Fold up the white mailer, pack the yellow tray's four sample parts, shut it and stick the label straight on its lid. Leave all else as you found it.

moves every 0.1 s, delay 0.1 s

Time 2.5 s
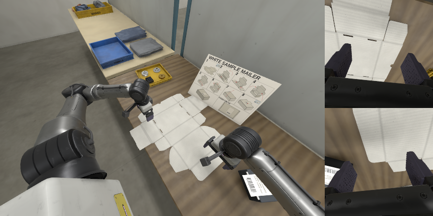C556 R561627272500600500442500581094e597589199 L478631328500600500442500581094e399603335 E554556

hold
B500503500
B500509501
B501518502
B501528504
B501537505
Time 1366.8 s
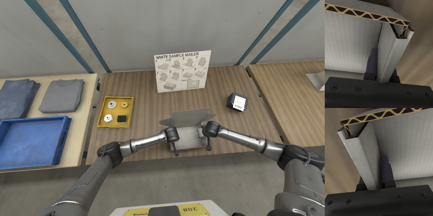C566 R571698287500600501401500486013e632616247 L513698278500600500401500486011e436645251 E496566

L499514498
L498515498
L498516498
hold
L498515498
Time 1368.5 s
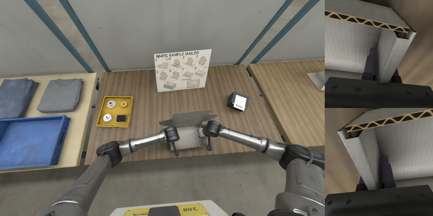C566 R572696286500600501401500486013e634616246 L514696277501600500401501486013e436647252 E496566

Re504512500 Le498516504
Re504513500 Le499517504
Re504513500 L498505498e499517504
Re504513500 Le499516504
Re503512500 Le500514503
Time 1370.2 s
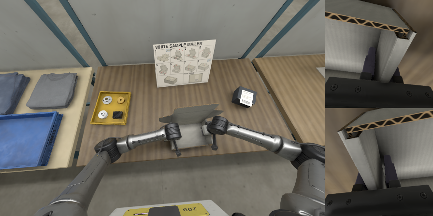C566 R569679285500600500401500486031e635607245 L511679276501600500401501487025e432642255 E496566

hold
hold
R500503497 L499503498
R500499497 L499498498
R500488497 L499487498
R500472499 L499473499
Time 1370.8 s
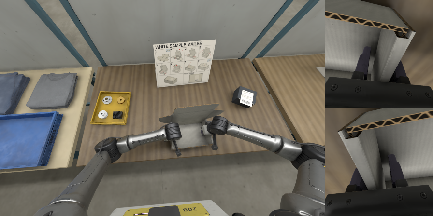C566 R571678283500600500401500486036e639606244 L514678275500600500401500486032e435642255 E496566

R501460501 L500461502e498481523
R501456502 L501456502e495468536
R505455501500497500500 L489457499500498500515e485460538
R513453499500491500500 L471460492500495500500e468455534
R524460498499483500500 L451472487500492501538e448453524
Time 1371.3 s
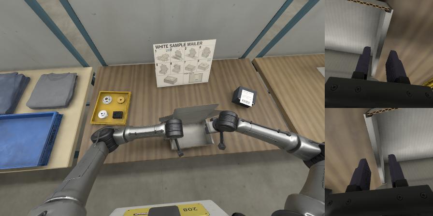C566 R573655283500600500401500483036e644594243 L511656274501600501401501484033e428625271 E496566

R536475499499475500500 L436490485499489501500e434467502
R543486499499471500504 L428503493498488500529e426482481
R545490498500470500500 L427509506499491500500e426485470
R545489500500471500500 L429510520499494500500e433480467
R545489501500470500500 L431510529499495501500e441477466
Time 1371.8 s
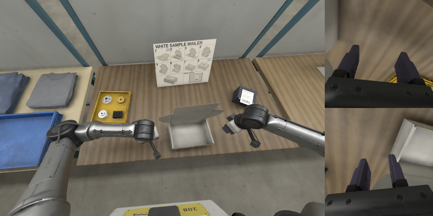C566 R594643283500600500421500439036e653576228 L476653273500600501405500468075e391611262 E496566

R535492500500476500500 L432510532500495501500e450476466
R517497499 L433509531500496500500
L432509532500496500500
R499501501500500499500 L432509532500496501500
L433510532500496501500
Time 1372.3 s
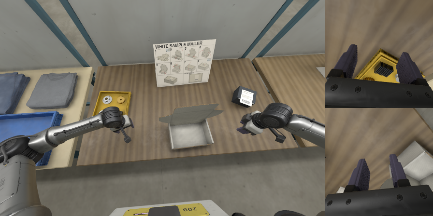C566 R603641284500600500439500420040e651570223 L436659291500600500408500460075e367600246 E496566

L433510532501496500500
L433510532501496500500e488487487
L433509532500496501500e492489493
L448506525500497501500
L476503511
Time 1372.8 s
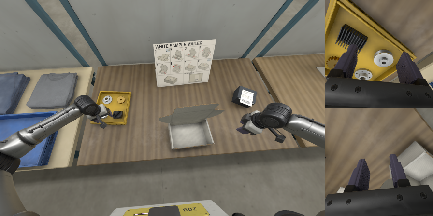C566 R605641283501600500440500420040e654570222 L403664307499600500412499453075e364594239 E496566

hold
L502501500
R500500500
L499508504500499500500
L497522509
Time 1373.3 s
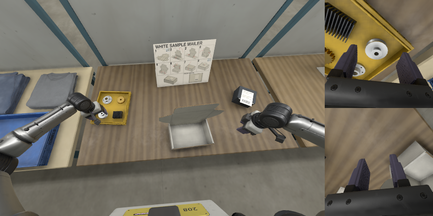C566 R605641283501600500440500420040e654570222 L399664309499600500412499453075e364595239 E496566

L497532510501500499500
L498536507501500499500
L498531502
L499520500
L500509500
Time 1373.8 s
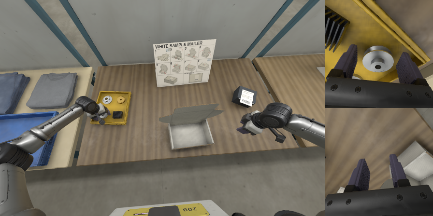C566 R605641283501600500440500420040e654570222 L398680312500600500412500452075e369602242 E496566

hold
L500501500
L500500500500500500460
L500500500500500500460
L500500500500500500460
L500500500500500500460
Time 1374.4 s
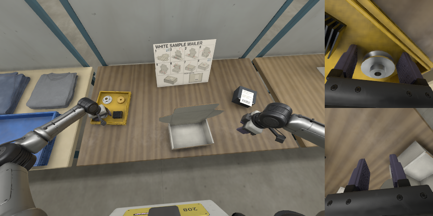C566 R605641283501600500440500420040e654570222 L398682312500600500412500452068e369603243 E496566

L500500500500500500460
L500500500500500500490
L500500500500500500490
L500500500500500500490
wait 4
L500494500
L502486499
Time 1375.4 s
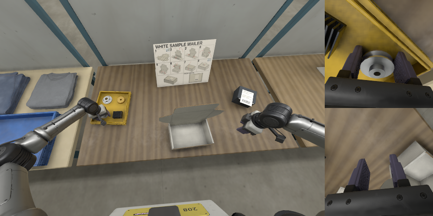C566 R605641283501600500440500420040e654570222 L398681312500600500412500452059e369602242 E496566

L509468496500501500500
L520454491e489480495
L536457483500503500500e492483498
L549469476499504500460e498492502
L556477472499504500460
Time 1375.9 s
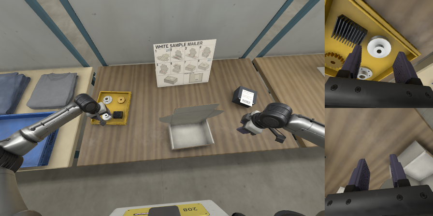C566 R605641283501600500440500420040e654570222 L413662305500600501410500456054e366595241 E496566

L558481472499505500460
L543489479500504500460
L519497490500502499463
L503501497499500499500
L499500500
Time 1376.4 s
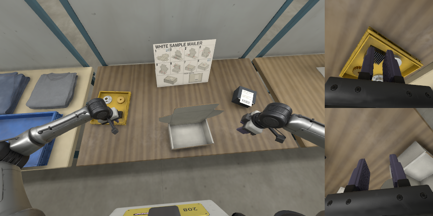C566 R605641283501600500440500420040e654570222 L429657296500600501408500460010e368597244 E496566

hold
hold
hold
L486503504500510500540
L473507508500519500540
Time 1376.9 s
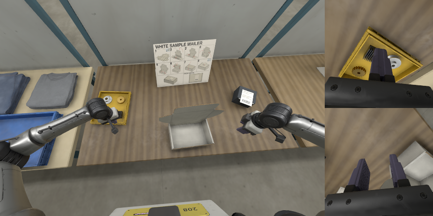C566 R606641283501600500440500420040e654570222 L428657297500600500406500465000e367597244 E496566

L466509509500523500540
L467509509500523500540
L468508510500523500540
L468508510500523500540
L467508510500524500540
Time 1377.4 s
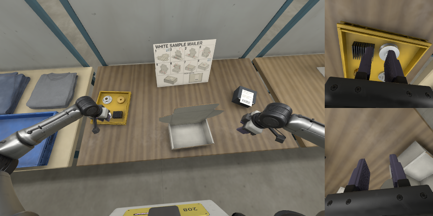C566 R605641283501600500440500420040e654570222 L410662303501600500400501508035e364593239 E496566

L470508508500522501540
L482505505500513501500
L494502502
L500500501501501500500
hold
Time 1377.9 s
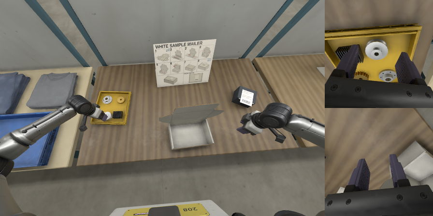C566 R605641283501600500440500420040e654570222 L401664305500600500404500529075e363593237 E496566

L500500499500500500500
hold
L501501501500499500477
L503510507500497500500
L505519513500496500471
L505525511500497500500
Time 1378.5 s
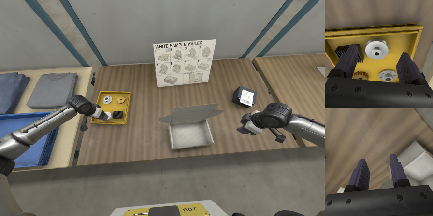C566 R605641283501600500440500420040e654570222 L402667307500600500403500526075e365595240 E496566

L503526506500498500500e508509508
L500520501
L499511501
L500505500
hold
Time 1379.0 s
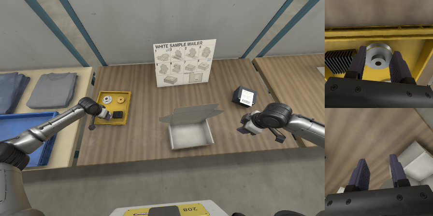C566 R605641283501600500440500420040e654570222 L403677309500600500403500524046e368599243 E496566

hold
L500500500500500500460
L500500500500500500460
L500500500500500500460
hold
L500500500500500500460
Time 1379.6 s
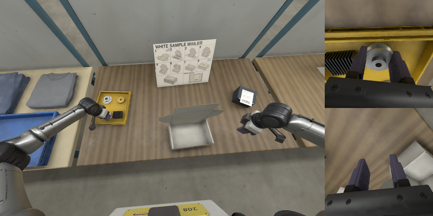C566 R605641283501600500440500420040e654570222 L403677309500600500403500524034e368599243 E496566

L500500500500500500466
hold
hold
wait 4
L500494500
L501486500
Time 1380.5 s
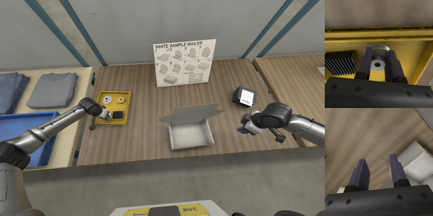C566 R605641283501600500440500420040e654570222 L403676309500600500403500524026e368599243 E496566

L508468497500499500500
L519455491500498500500
L534457483500497500500
L547468477500496500500
L554475474499496500500
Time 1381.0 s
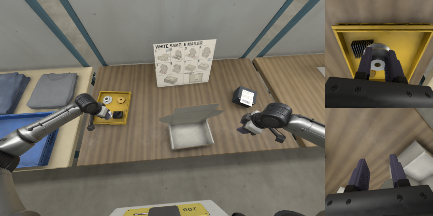C566 R605641283501600500440500420040e654570222 L417658302500600501402500519026e365593242 E496566

L555480473499495500500e509502515
L556488473500495500500e514507519
L558495472500495499500e520514522
L559499471500494499500e525519524
L559500471500494500500e531523526
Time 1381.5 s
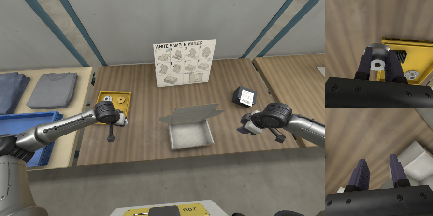C566 R605641283501600500440500420040e654570222 L447652287500600501400500510026e374599252 E496566

L558500471499494500500e536524527
L558500472499494500500e541524528
L558500472500495500500e546524527
L558500474500495499500
L560500483500495499500
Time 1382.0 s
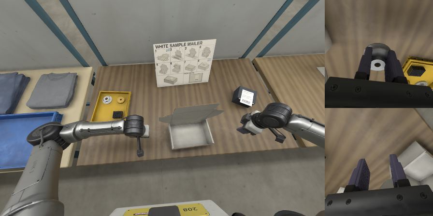C566 R605641283501600500440500420040e654570222 L479652272500600500400500499026e398612267 E496566

L562500495500496500500
L563500507500497500500
L562500514500497499500
L561500517e560499515
L561500518501498500500e560495512
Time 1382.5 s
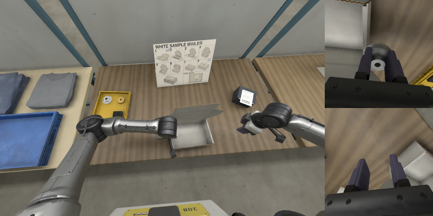C566 R605641283501600500440500420040e654570222 L513652275500600499400500493026e432618277 E496566

L562500519501498500500e560494507
L562500518501498499500e559493503
L561500518501497499500e559490500
L558504518e557490496
L545522514500499499500e544498490
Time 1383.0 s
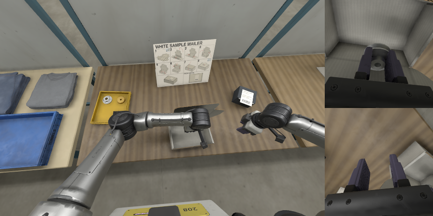C566 R605641283501600500440500420040e654570222 L546653285499600500401499488026e465614278 E496566

L528540509500499499500
L511547505
L502544503
L498533502
L498521501
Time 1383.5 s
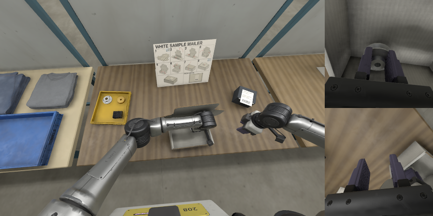C566 R605641283501600500440500420040e654570222 L554674287500600499401500487026e474620271 E496566

L499512501
L499506501501500500512
L499502501
L500500501500500500500
L500500500
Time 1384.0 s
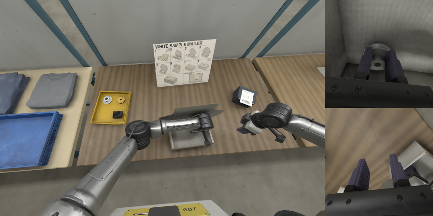C566 R605641283501600500440500420040e654570222 L554678287500600500401500487036e474621270 E496566

hold
hold
hold
hold
L500470497e496489510
L498442493500500500503e492480518
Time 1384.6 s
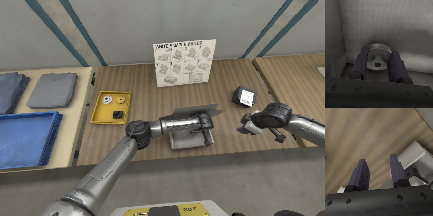C566 R605641283501600500440500420040e654570222 L554673286500600500401500487038e473619271 E496566

L487440485
L471455477500499500506
L450477477499498501500
L435494483499498501509e439509505
L428501487e430501506
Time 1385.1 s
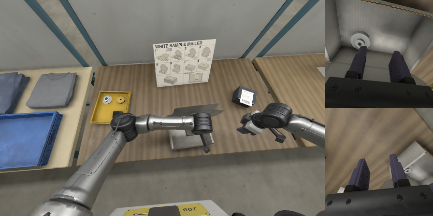C566 R605641283501600500440500420040e654570222 L534653277501600501401501485047e453618277 E496566

L427502487500499501507e428493504
L427503486499498501500e428494496
L428503487e428496488
L428503492499498500500e427494481
L429503500e428489476
